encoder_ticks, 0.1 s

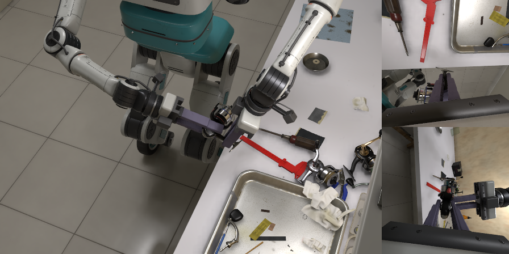R joints 64 -4 -77 71 -73 40 -126, 398 312 886, -18 90 -39, 20 42 89, 31. L joints -20 120 -1 108 138 -52 102, 404 350 870, 8 -38 -92, 99 15 3, 11. Torso joints 281. Camera 1175 630 1954, -56 -28 -78, -40 92 -5
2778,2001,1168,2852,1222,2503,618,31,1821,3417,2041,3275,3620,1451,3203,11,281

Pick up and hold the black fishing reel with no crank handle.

2779,2001,1168,2852,1222,2502,620,0,1822,3417,2041,3275,3621,1450,3203,30,281
